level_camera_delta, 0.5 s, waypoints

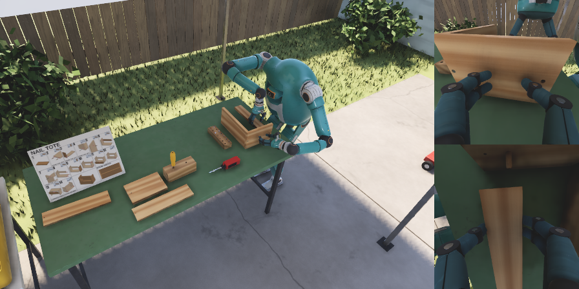R 342 1282 1612, 1 100 -7, -86 -3 -51, 53, tips 0 -39 145, 12 30 146, -12 31 146. L 381 1284 1465, -62 25 74, 77 4 64, 50, tips 0 34 146, 12 -33 147, -12 -33 147. Base. Camera 1359, 3 68 73, 100 -5 0

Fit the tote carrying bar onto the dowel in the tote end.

R508500487502502501485t500543484i500459482m500470490 L500500500500500500501t500500500i500499500m500499500 B500500500
